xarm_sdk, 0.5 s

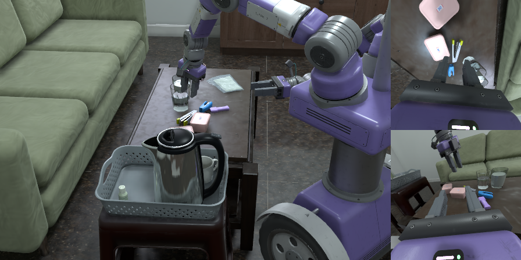R 460 6 140, 48 88 0, 88 -48 0, 44. L 591 225 155, 23 -2 -97, 94 24 22, 36. Camera -635 1129 922, 68 -51 -53, -61 -79 -2
right.set_servo_cartesian([460.2, 6.3, 140.2, 143.1, -89.9, 98.2])
right.set_gripper_position(402)
left.set_servo_cartesian([590.8, 224.8, 154.8, 167.1, 4.1, 103.4])
left.set_gripper_position(322)

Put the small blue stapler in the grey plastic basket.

right.set_servo_cartesian([460.2, 6.5, 140.1, 118.9, -89.8, 122.4])
left.set_servo_cartesian([631.3, 120.5, 106.6, 165.0, 4.7, 106.9])
